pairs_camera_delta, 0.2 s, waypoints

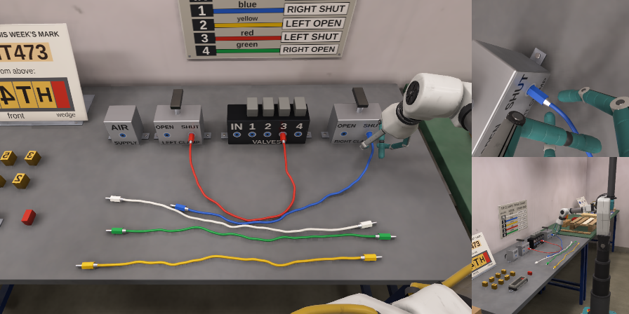R 383 -42 916, 2 26 96, 0 96 -26, 48, tips 0 53 154, 16 9 200, -17 9 200. Base. Camera 1594, -2 -63 -78

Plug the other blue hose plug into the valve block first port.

position x=+0 y=+0 z=+0 grip=-4 thumb thumb_x=+0 thumb_y=+0 thumb_z=+0 index index_x=-2 index_y=-1 index_z=+0 middle middle_x=+3 middle_y=-1 middle_z=+0 | base forward=+0 left=+0 turn_left=+0.0
